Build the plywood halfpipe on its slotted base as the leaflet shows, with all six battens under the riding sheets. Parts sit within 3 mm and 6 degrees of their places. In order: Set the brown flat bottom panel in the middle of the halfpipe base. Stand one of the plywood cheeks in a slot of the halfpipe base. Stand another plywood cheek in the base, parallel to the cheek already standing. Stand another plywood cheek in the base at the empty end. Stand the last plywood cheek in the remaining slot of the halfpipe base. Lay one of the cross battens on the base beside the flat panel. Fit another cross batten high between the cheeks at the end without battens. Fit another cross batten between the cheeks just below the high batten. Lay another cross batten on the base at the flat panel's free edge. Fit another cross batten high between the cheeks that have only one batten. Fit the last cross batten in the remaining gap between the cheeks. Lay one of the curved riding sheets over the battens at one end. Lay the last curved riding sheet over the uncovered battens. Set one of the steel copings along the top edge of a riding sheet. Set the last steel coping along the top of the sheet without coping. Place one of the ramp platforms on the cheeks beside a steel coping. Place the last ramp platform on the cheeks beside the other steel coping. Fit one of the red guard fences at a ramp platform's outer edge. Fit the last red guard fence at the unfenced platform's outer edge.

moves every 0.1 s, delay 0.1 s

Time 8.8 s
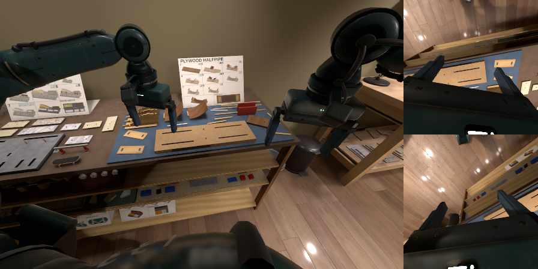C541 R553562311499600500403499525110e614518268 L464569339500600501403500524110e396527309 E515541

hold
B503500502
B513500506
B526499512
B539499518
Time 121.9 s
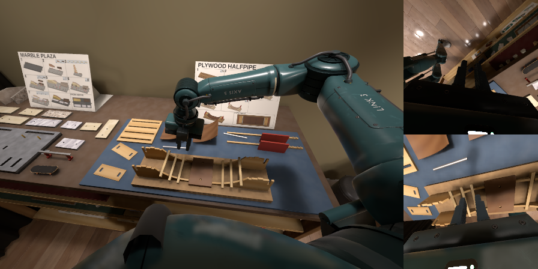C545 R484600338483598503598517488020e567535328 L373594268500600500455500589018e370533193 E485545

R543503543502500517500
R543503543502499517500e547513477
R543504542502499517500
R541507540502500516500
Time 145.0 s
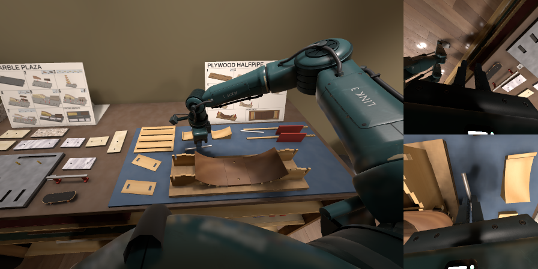C545 R495612348500600496475503597007e559527328 L373594268500600500455500589018e370533193 E485545

R497461483494476497500
R498467482494475497500e496484497
R498478482494474496500e492488498
R498489481494473496500
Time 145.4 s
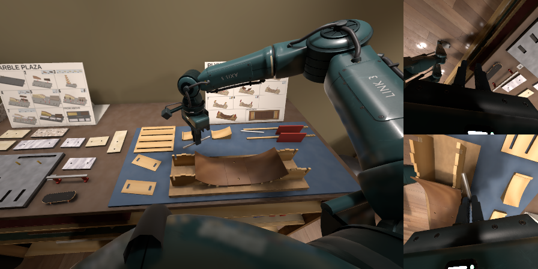C545 R494599342506599490446511583007e559522327 L373594268500600500455500589018e370533193 E485545

R497496481495473495500
R497500481495472494500
R498501482496472494500
R498501482496472494500
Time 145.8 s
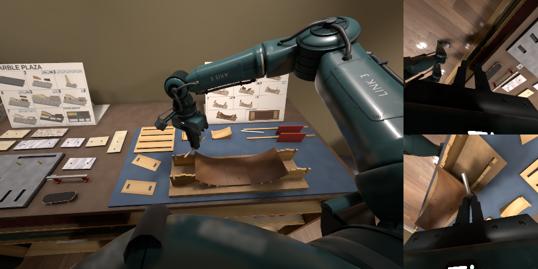C545 R493598334518598488419522554007e554521327 L373594268500600500455500589018e370533193 E485545

R498501482497472493500
R498503482498472493500
R497505484498474494500e480499498
R498507485499476494500e481498497
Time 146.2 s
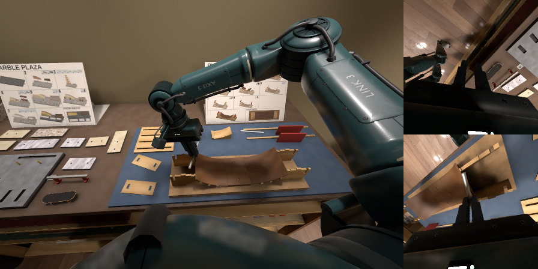C545 R492599326531595494407532517007e546521327 L373594268500600500455500589018e370533193 E485545

R498506489500482495500
R499504493500488497500
hold
hold
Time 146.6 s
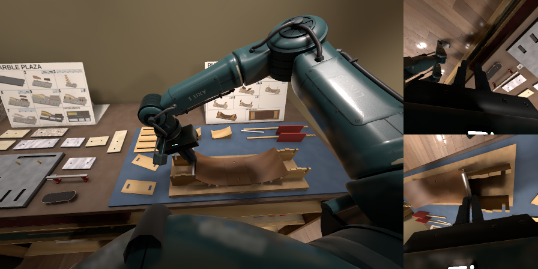C545 R491600322537593502407537495007e540521326 L373594268500600500455500589018e370533193 E485545

R500500500500500500500
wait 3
R499503498
R498506497500501500500
R498507498
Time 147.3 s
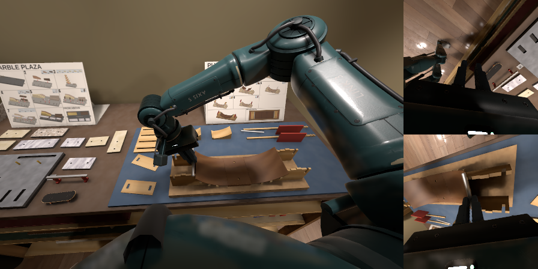C545 R491601322537593502407537495007e539521326 L373594268500600500455500589018e370533193 E485545

R499506500
R500505500
R500503500
hold
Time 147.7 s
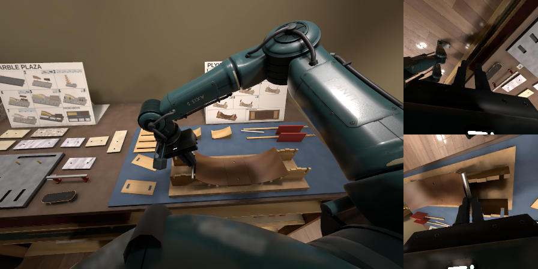C545 R491604322537593502407537496007e538522326 L373594268500600500455500589018e370533193 E485545

R500500500
hold
R500500500
R500500500500500500513
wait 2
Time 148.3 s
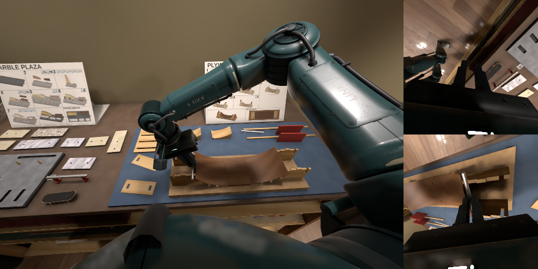C545 R491604322537593502407537496011e538523326 L373594268500600500455500589018e370533193 E485545

hold
hold
hold
R500495500
R500489500
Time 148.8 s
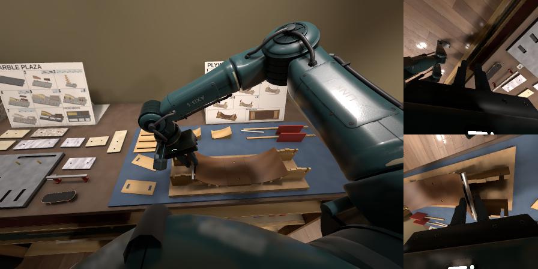C545 R491603321537593502407537496020e539522326 L373594268500600500455500589018e370533193 E485545

R502481501500501500500
R506478504500503501503
R516483511500509502500
R527493517500516503500
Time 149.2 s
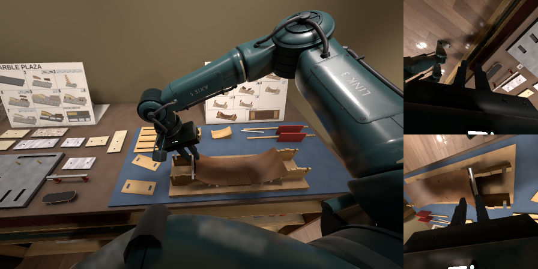C545 R494596324536593500407536501023e544518326 L373594268500600500455500589018e370533193 E485545

R539504525501523505500
R546511530502528506500e554503499
R549515533502530506500
R549515534502529506500
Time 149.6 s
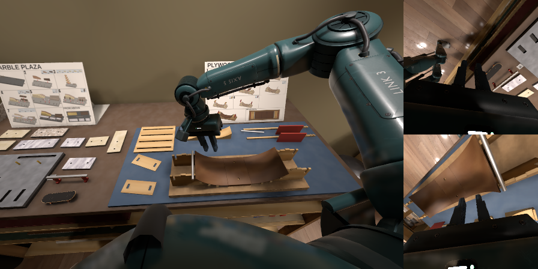C545 R511599335526596490411528536023e565520326 L373594268500600500455500589018e370533193 E485545

R549515534503529505500
R549515534504529505500
R549515535505530504500e538510487
R550515535505530504500e532508487
